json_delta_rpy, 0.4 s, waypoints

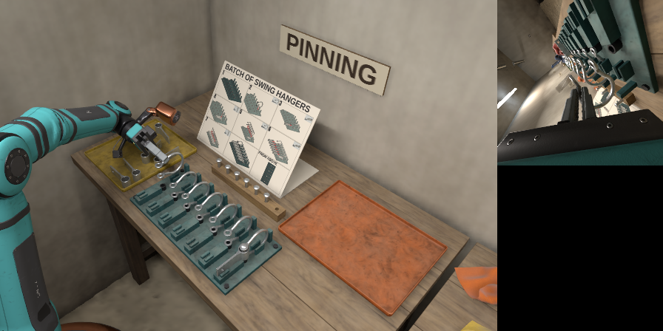R 560 296 119, 30 -92 -27, 31 36 -88, 8. Base. Camera 258 -609 900, 42 62 -66, 83 -56 0

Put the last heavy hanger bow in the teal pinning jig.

{"arm": {"position": {"x": 0.3, "y": 0.1, "z": -6.4}, "rotation": {"roll": 0.2, "pitch": 0.1, "yaw": -0.1}, "grip": 0.00}}
